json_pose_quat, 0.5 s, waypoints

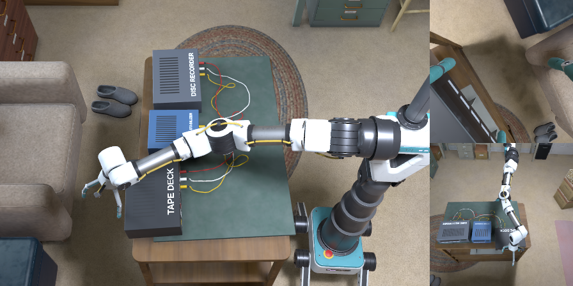R 63 -991 79, 2 -21 -98, -81 -57 10, 160, tips 0 -86 200, 75 44 200, -75 43 200. Base. Camera 800 -597 1785, -50 0 -86, -4 100 2
{"arm": {"position": [0.063, -0.991, 0.079], "rotation": [0.088, 0.885, -0.453, 0.058], "gripper": 0.160, "thumb": [0.000, -0.086, 0.200], "index": [0.075, 0.044, 0.200], "middle": [-0.075, 0.043, 0.200]}, "base": [0.000, 0.000, 0.000]}

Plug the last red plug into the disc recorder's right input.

{"arm": {"position": [0.063, -0.988, 0.079], "rotation": [0.090, 0.887, -0.450, 0.060], "middle": [-0.075, 0.044, 0.200]}}
